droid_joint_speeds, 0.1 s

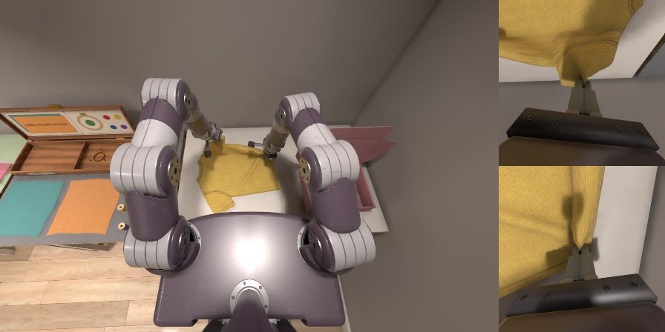R joints -13 58 26 82 1 -6 96, 523 -86 811, 33 7 -94, 94 8 34, 4. L joints -3 42 33 87 1 -12 -10, 563 163 898, 51 -3 -86, 20 98 9, 4. Torso joints 786. Base. Head 0 62. Camera 8 0 1643, 47 0 -88, 0 -100 0

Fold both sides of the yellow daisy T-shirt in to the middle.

[-0.01, 0.00, 0.09, 0.06, 0.04, -0.30, -0.02, 0.98, 0.00, 0.00, 0.00, 0.00, 0.00, 0.00, 0.00, 0.99, 0.000, 0.000, 0.000, 0.00, 0.00, 0.00]
